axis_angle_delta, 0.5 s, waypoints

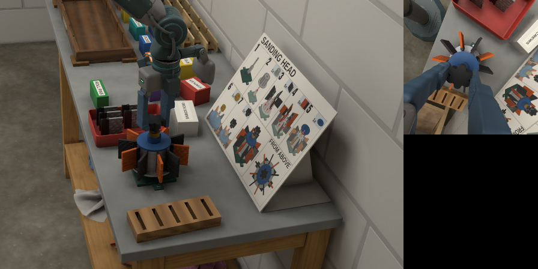R 672 -41 151, 0 1 -100, 97 24 0, 41. Camera 291 -1296 993, 30 78 -55, 95 -31 8

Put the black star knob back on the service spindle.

position: -0.8 -2.2 -0.3; rotation: -0.01 0.00 -1.00 64.4; gripper: 3.2
